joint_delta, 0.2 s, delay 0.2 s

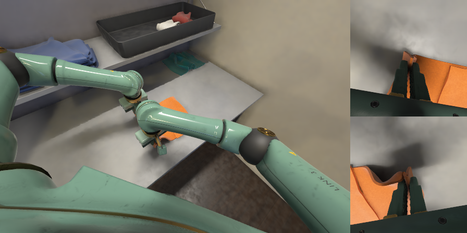R joints 65 -14 -88 84 89 -107 72, 325 176 71, 5 13 -99, -84 54 3, 6. L joints 93 55 -113 108 92 -87 -36, 453 324 67, 10 21 -97, 84 -54 -3, 6. Torso joints 339. Base. Head 17 54. Camera 135 22 566, 56 17 -81, 30 -96 0

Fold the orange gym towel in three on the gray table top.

R519540541516545498462501 L525440505444579448504501
